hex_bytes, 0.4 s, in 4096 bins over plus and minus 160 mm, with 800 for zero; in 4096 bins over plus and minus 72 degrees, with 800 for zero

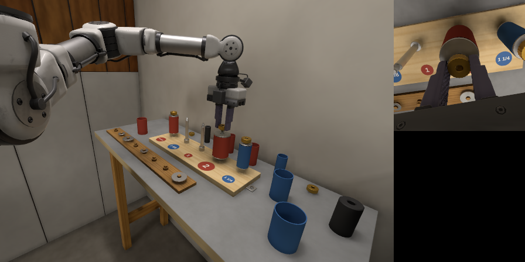R 91 183 549, 0 100 0, 72 1 -70, 26. Base. Camera 327, 2 35 94, 100 -4 0

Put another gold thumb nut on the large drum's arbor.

7FF80284D8007FF7F2D07800800800
